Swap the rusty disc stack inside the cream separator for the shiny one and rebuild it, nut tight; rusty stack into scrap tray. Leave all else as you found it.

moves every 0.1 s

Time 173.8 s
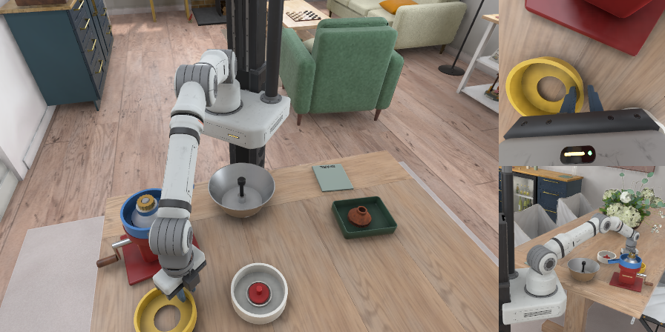C542 R462684340500600500563500578020e467591425

R500504500
R500502500500500500494
hold
R500501500500500500497
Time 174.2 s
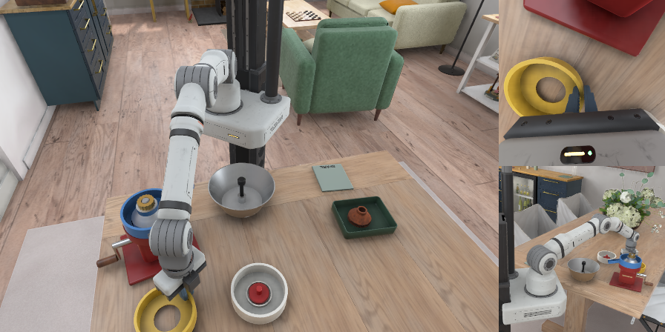C542 R462685339500600500563500578006e467591425

hold
hold
hold
R501501500500500500497
R501501500500500500504
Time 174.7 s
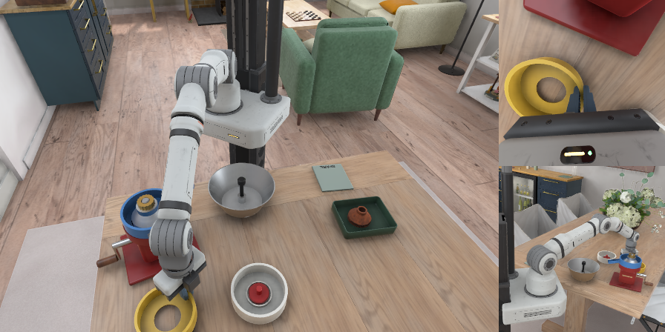C542 R462685339500600500563500577005e467591425

hold
hold
R499489501500498500500
R498476503500496500500
R496458507499492500500
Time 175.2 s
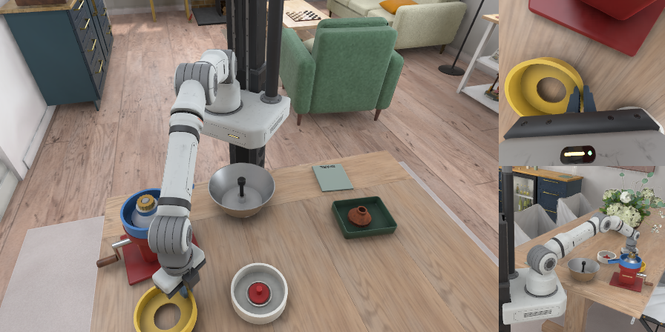C542 R462681340500600500561500579005e467588426

R494449513499487500500
R491443516500485500500
R490443518500484500500
R490444518500484500500
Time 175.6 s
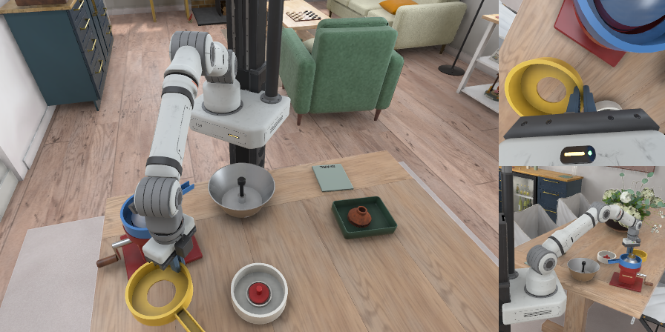C542 R458659346500600499545501589005e466571434

R490445520500484500500
R487448525500484500500
R484452530500484500500
R480459537500484500500
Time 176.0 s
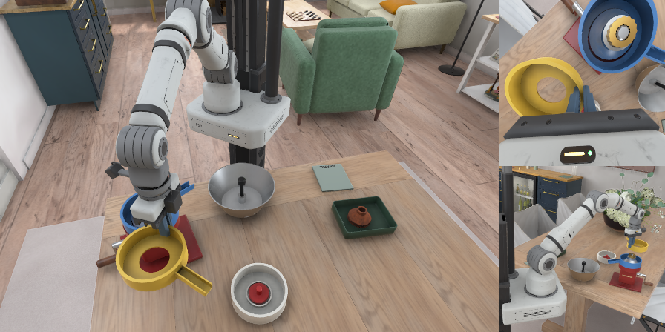C542 R453638355500600499524501597005e464555445

R477467543500484500500
R474480548500484500500
R473489551500484500500
R472498553501484501500
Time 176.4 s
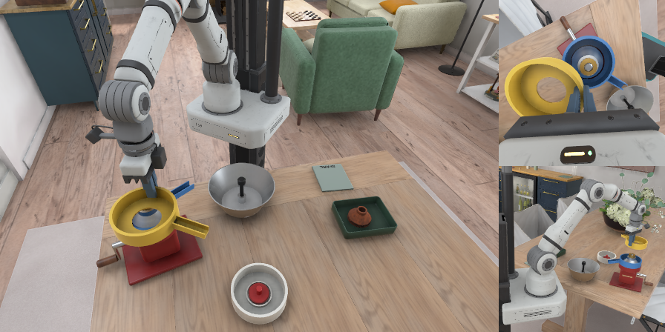C542 R444628374501600499501501600005e461540460

R473502551501485501500
R478507541500487500500
R485510529500491500500
R492508515500495500500
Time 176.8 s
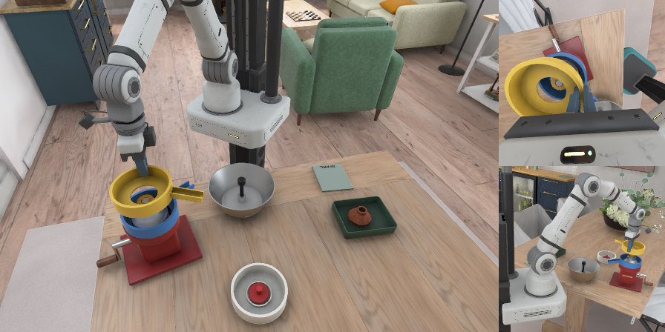C542 R435630391500600499483501599005e458533472

hold
hold
hold
hold
R500507499
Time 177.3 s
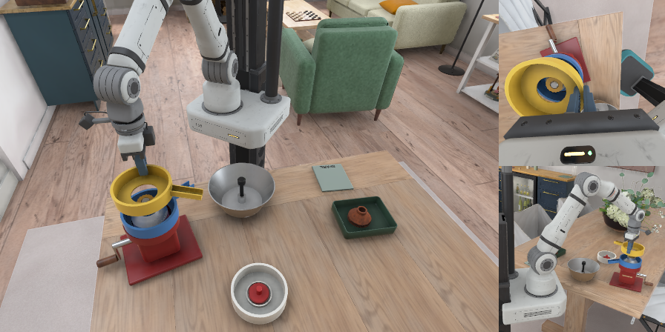C542 R434631392500600500481500598005e458533472

R499514499
R499521499
R500523500
R501521500
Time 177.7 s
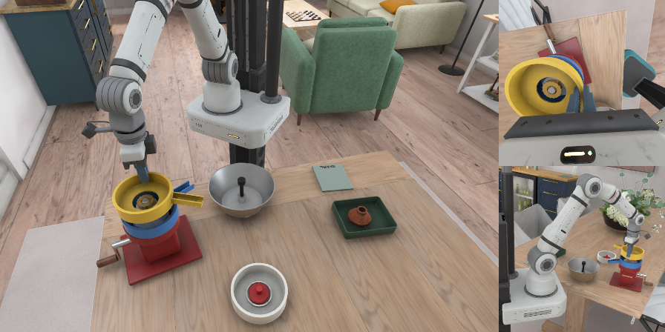C542 R434638391500600500482500598005e457535469

R501516500
R500512500
R500510500
hold
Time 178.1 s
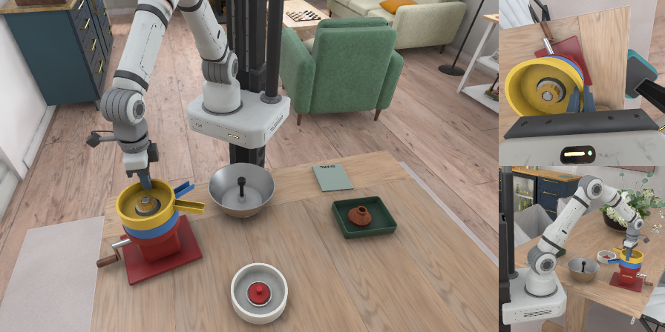C542 R434643391500600500481500598005e457536467

hold
hold
R500501500
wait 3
R500501500500500500514
hold
